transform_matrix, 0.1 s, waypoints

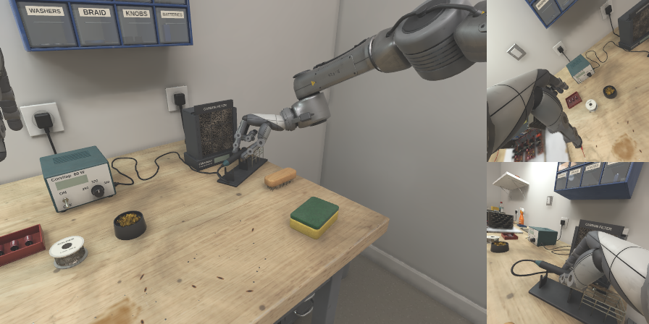R 818 -273 74, 12 63 -77, 77 43 47, 5, tips 15 31 134, 18 57 136, 7 48 68, -11 47 60. L 657 173 265, 0 0 -100, -100 0 0, 104, tips 9 10 133, 25 -112 135, 6 -113 135, -11 -113 131. Camera 255 137 359, 73 -55 -42, -61 -79 -2
right matrix: -0.627 0.769 0.121 0.818 0.650 0.431 0.626 -0.273 0.429 0.471 -0.770 0.074; gripper: 0.005; thumb: 0.015 0.031 0.134; index: 0.018 0.057 0.136; middle: 0.007 0.048 0.068; ring: -0.011 0.047 0.060
left matrix: 0.000 -1.000 -0.002 0.657 -1.000 0.000 0.001 0.173 -0.001 0.002 -1.000 0.265; gripper: 0.104; thumb: 0.009 0.010 0.133; index: 0.025 -0.112 0.135; middle: 0.006 -0.113 0.135; ring: -0.011 -0.113 0.131

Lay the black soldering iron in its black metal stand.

right matrix: -0.623 0.772 0.124 0.818 0.654 0.427 0.624 -0.272 0.429 0.470 -0.771 0.062; gripper: 0.000; thumb: 0.020 0.069 0.118; index: 0.026 0.021 0.115
left matrix: 0.000 -1.000 -0.001 0.657 -1.000 0.000 0.000 0.174 0.000 0.001 -1.000 0.265
